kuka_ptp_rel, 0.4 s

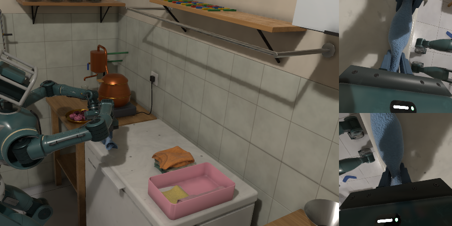R joints 108 23 -100 89 -73 88 -27, 480 -73 42, 0 1 -100, 100 1 0, 23. L joints 97 37 -90 95 -67 68 -35, 482 53 42, 0 -50 -86, -100 0 0, 23. Torso joints 241. Base. Camera -165 -1620 927, 51 77 -39, 85 -53 8

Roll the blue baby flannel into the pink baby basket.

R: PTP_REL {A1 2.72, A2 -0.55, A3 0.52, A4 -1.85, A5 2.52, A6 2.16, A7 -1.11}
R: GRIP(21.5)
L: PTP_REL {A1 2.28, A2 -0.67, A3 1.60, A4 -1.65, A5 2.13, A6 3.04, A7 0.89}
L: GRIP(20.6)
SET_torso({t1 -0.9})
